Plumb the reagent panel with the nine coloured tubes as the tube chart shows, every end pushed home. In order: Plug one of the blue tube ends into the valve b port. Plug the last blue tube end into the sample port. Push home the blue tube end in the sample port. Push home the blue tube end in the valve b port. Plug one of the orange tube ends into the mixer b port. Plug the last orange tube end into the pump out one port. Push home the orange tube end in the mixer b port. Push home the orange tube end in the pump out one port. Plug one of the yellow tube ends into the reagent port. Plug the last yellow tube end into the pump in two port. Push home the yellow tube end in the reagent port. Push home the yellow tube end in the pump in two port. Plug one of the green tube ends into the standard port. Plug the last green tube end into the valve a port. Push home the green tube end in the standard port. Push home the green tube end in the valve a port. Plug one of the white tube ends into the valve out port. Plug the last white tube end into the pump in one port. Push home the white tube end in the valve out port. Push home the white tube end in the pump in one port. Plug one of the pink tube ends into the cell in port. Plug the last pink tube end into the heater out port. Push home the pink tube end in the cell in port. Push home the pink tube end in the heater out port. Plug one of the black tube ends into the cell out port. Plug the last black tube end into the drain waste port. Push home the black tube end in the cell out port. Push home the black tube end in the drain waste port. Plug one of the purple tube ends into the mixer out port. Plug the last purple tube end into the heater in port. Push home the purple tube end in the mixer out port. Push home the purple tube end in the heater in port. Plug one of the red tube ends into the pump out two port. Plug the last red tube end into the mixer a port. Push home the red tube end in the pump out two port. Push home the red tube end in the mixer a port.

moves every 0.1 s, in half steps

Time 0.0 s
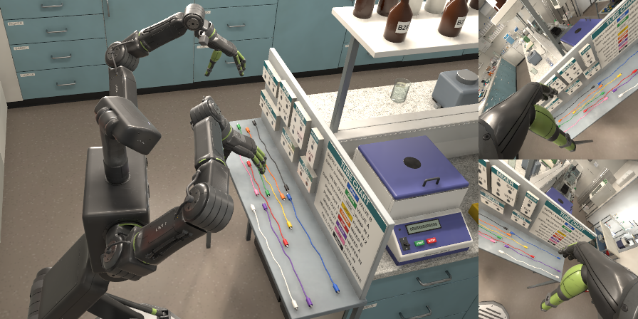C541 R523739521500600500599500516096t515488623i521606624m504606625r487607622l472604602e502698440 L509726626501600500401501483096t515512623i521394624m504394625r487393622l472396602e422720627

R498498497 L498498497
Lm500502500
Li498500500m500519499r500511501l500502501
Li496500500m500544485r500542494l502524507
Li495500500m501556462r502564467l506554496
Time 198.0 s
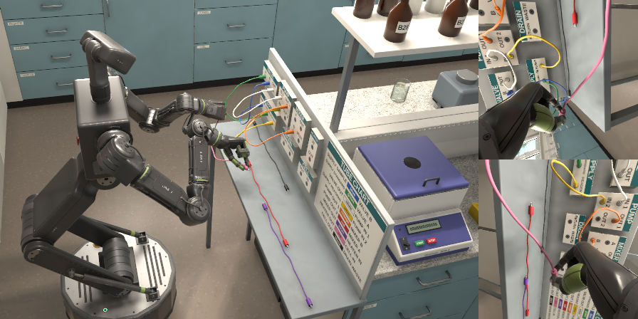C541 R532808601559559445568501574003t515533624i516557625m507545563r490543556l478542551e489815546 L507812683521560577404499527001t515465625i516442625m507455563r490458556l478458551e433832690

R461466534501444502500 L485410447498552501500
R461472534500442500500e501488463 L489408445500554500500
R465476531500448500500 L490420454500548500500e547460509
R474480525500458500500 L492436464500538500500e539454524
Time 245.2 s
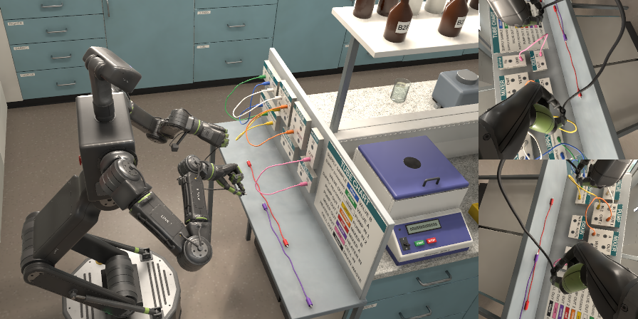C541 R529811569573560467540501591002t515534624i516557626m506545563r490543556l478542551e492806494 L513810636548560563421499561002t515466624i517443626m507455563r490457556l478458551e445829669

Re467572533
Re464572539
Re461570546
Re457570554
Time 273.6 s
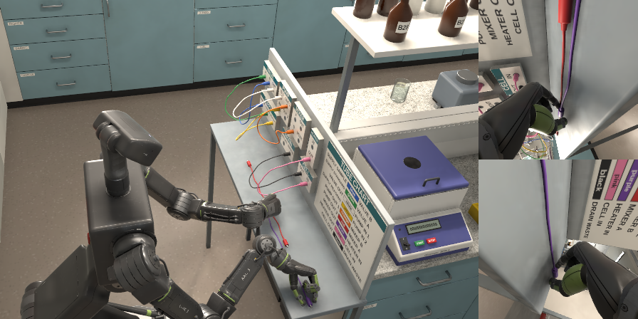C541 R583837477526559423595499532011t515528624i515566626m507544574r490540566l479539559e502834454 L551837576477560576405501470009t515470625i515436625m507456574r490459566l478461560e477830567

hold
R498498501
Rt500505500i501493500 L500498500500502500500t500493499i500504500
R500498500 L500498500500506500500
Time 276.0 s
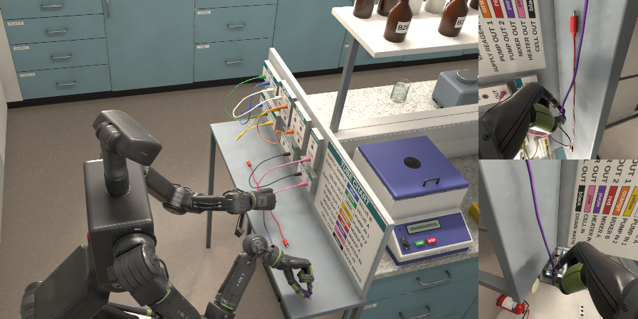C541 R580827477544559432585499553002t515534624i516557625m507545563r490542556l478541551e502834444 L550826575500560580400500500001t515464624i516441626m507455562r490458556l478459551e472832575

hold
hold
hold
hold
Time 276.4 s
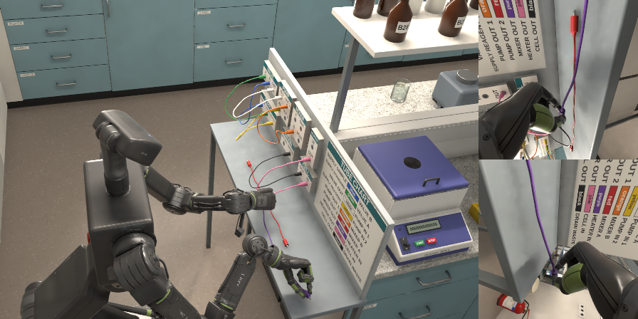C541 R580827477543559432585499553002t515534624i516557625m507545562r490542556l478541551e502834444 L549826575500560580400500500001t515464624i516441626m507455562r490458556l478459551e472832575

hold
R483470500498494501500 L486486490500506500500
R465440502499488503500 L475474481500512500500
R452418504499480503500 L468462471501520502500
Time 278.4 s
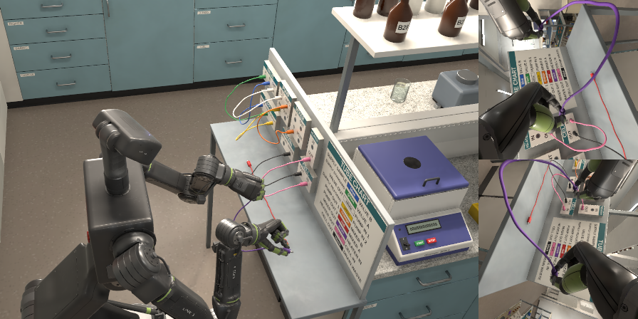C541 R560792492577560478527501596002t515534624i516557625m507545562r490542556l478541551e512825446 L542791552551561561424499565001t515464624i516441626m507455562r490458556l478459551e485820578

L495500513499500498500 B500539500
B499548500
B499556500
B500560500
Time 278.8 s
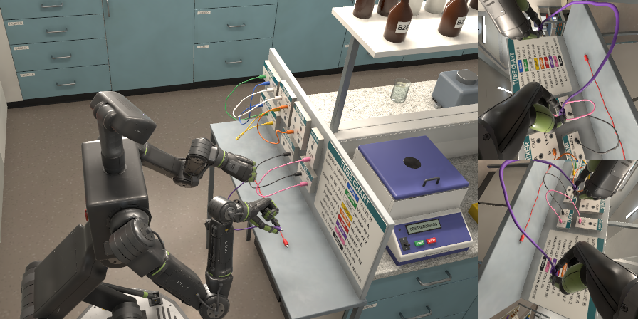C541 R553792514577560478527502596002t515534624i516557625m507545562r490542556l478541551e507824466 L535791574551561561424499565001t515464624i516441626m507455562r490458556l478459551e479820598

B500563500
B500563500
B500562500
B500557500
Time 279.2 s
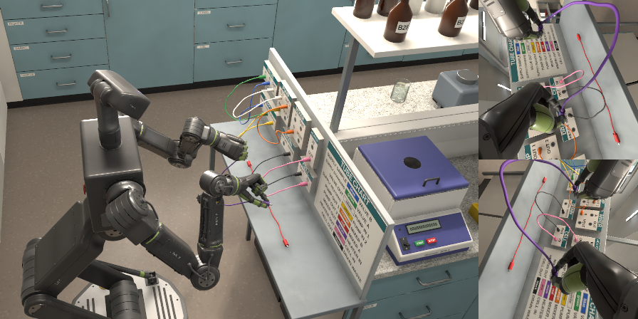C541 R546792541577560477527502596002t515534624i516557625m507545562r490542556l478541551e499825491 L528791600551561561424499565001t515464624i516441626m507455562r490458556l478459551e472820624

B499550500
B499543500
B500533500
B500521500
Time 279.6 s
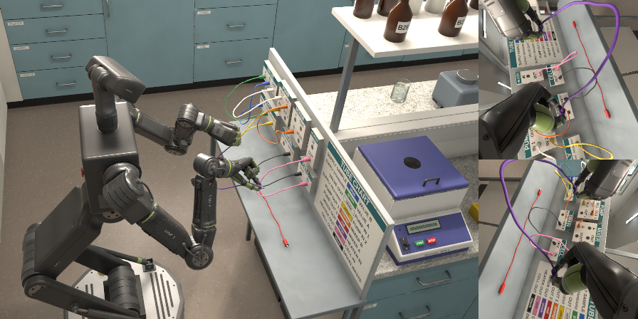C541 R541791558577560477527502596002t515534624i516557625m507545562r490542556l478541551e494825510 L523791617551561561424500565001t515464624i516441626m507455562r490458556l478459551e466820642

B500509501
hold
hold
hold
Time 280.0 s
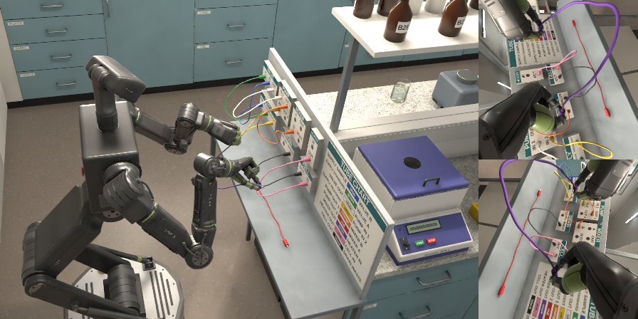C541 R541792557577560478527502596002t515534624i516557625m507545562r490542556l478541551e494825512 L523791617551561561424499565001t515464624i516441626m507455562r490458556l478459551e466820644

R496496505
hold
Rt502514496
hold
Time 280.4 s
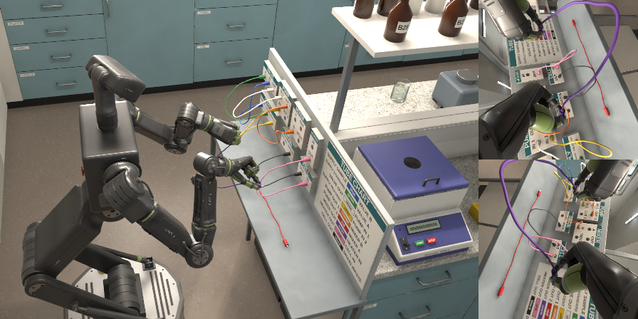C541 R541792558577560478527502596002t515534624i516557625m507545562r490542556l478541551e494825512 L523791618551561561424499565001t515464624i516441626m507455562r490458556l478459551e465820644

hold
R498476511500498500500 L505474482500514500500e520474511
R500452524500496500500 L513450462500528500500e537444523
R502432535500494500500e553438531 L521432449500538500500e548420530
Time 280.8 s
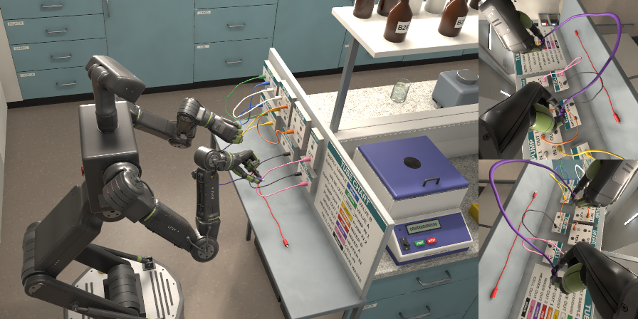C541 R541785561577560479525502597002t515534624i516557625m507545562r490542556l478541551e498821516 L525785612559560554433499574001t515464624i516441626m507455562r490458556l478459551e470814646

R503426539500492500500e561418511 L526426443498544501500e545410534
R501432533500492500500e555418499 L537430451498542501500e535408541
R500446524e538434496 L552444467498536501500e520414547
R499466516500496500500e522458493 L576464491497528502500e505426553
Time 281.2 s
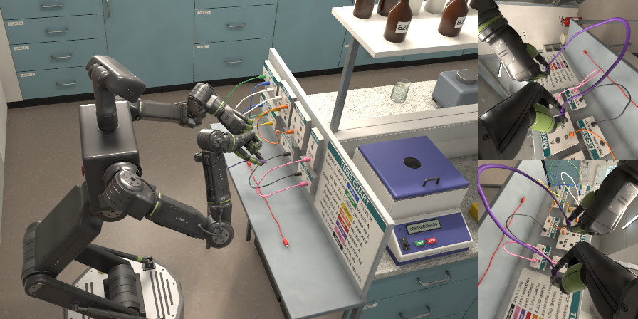C541 R542772568578560482521502598002t515534624i516557625m507545562r490542556l478541551e509804517 L536771602571561535457499590001t515464624i516441626m507455562r490458556l478459551e477795655

R498484508e509480489 L596484512497518502500e499448542
L607496526497512502500
L610498529497512502500
L601498528
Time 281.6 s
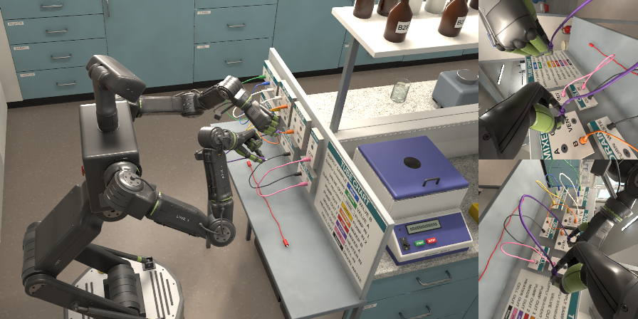C541 R542772569578560483520502598002t515534624i516557625m507545562r490542556l478541551e510802516 L559771607572564527465499594001t515464624i516441626m507455562r490458556l478459551e478786659

L587498525499506498500
L564498519
R497498499 L541498513499500498500
L520498508
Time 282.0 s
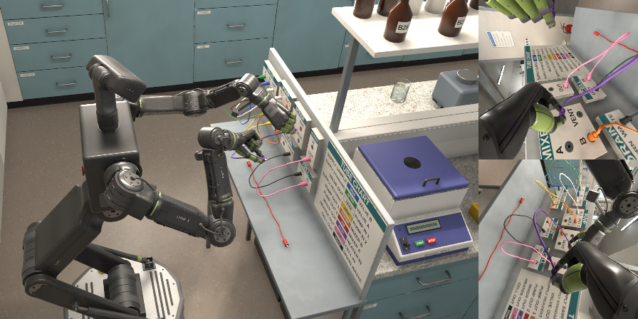C541 R542772569578560483520502598002t515534624i516557625m507545562r490542556l478541551e510802516 L572771610572564526467500594001t515464624i516441626m507455562r490458556l478459551e481782655

hold
hold
hold
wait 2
L502498503502502496500
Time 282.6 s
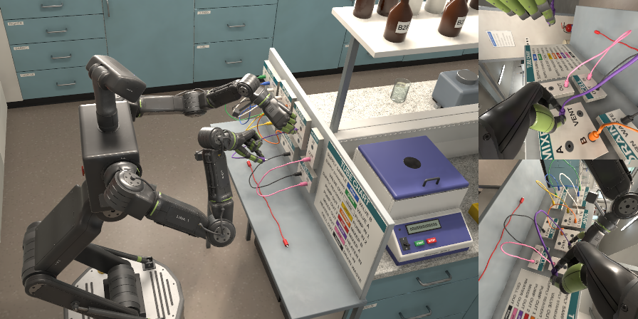C541 R542772569578560483520502598002t515534624i516557625m507545562r490542556l478541551e510802516 L572771610573564526467500594001t515464624i516441626m507455562r490458556l478459551e481782655

L507498507503502493500
L508498509
L506498505
L505498504500504500500
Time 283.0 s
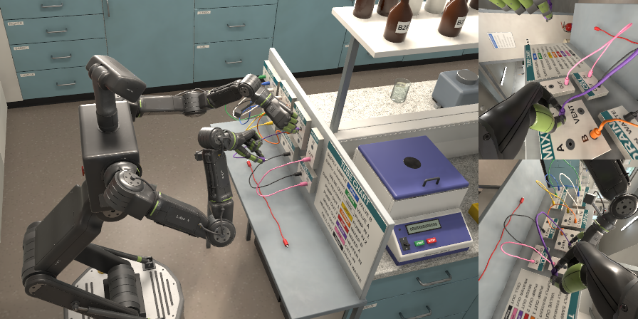C541 R542772569578560483520502598002t515534624i516557626m507545562r490542556l478541551e510802516 L574771611575561526468500595001t515464624i516441626m507455562r490458556l478459551e481782655

L506498505500506500500
hold
L503500505
hold
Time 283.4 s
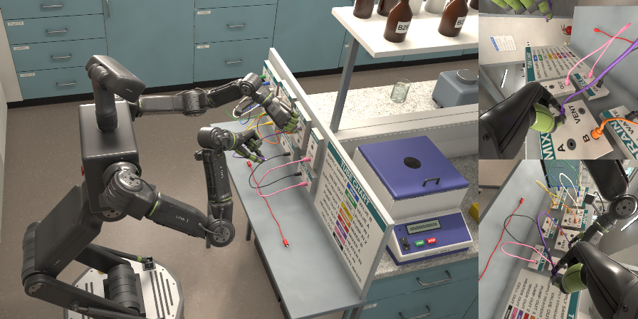C541 R542772568578560483520502598002t515534624i516557626m507545562r490542556l478541551e510802516 L574771612575561524470500595001t516464624i516441626m507455562r490458556l478459551e481782655

hold
L506502508500502500500t501477491i504523490m500501501r500499500
L509502513500506500500t503466484i507533483
L512502514t503464482i507535480
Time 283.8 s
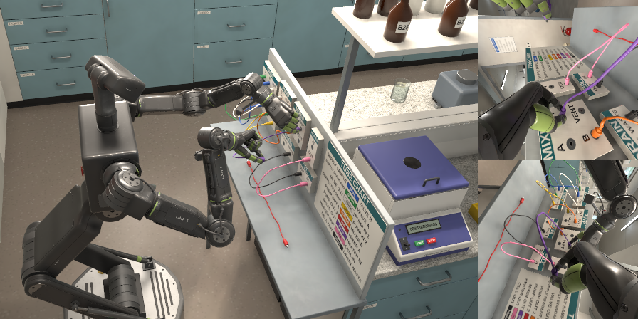C541 R542772568578560483520502598002t515534624i516557626m507545562r490542556l478541551e510802516 L575771612576561522473500596000t516463624i518441626m507455563r490457556l478459551e481781655

L512502511502504499500
L513504513
L515504514500502500500i507535481m500499499l500499499
L515504514
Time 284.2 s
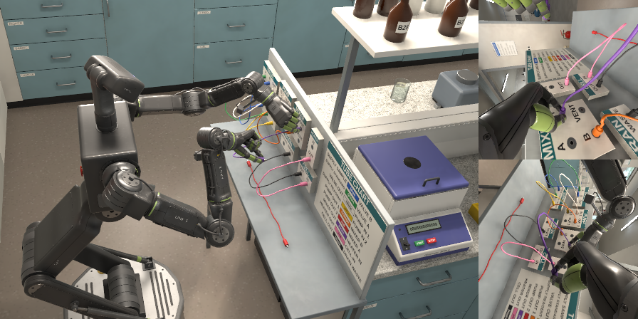C541 R542771568578560483520502598002t515534624i516557626m507545562r490542556l478541551e510802516 L575771612576561519476499597000t517462624i516442625m507455563r490457556l478459551e481781655

hold
hold
L507502507t501482493i503519493
L502500503500500500500t499500500i500501500
L501500502t500502500i500498500
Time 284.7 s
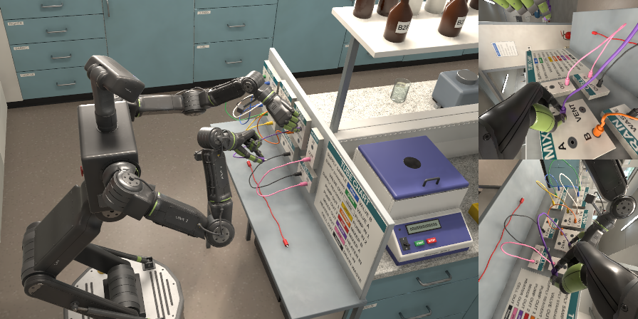C541 R542772568578560483520502598002t515534624i516557626m507545562r490542556l478541551e510802516 L575770612577562519476499597000t518462624i516441626m507455562r490457556l478458551e481781655

L498500501501500497500t499504500i500496500
L488502496503498486500t499507500i500495499m500501503r500501502l500501502
L477504491506496474500t498507500i499495499r500500504l501502503
L472506490511494466500t498504500i499498500m500501507r500502506l501502506
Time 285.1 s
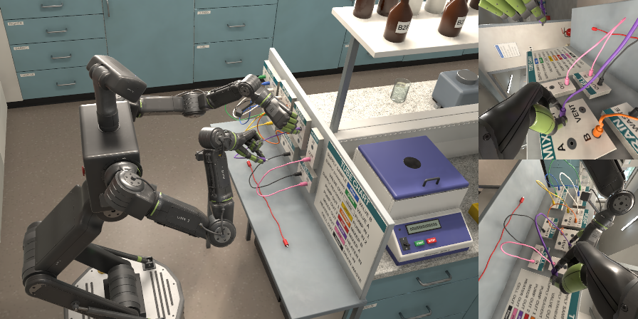C541 R543772569578560483520502598002t515534624i516557626m507545562r490542556l478541551e510802516 L574771612582553521475500597008t517469624i515436625m507456565r490458558l478459552e479786658

L470508492511494463500m500501504r500501503l500501503
L472510490511496463500i500502500m500502505r500500502
L477508491509496467500i500502500m499502504r500500502l500500502
L485502493505498479500
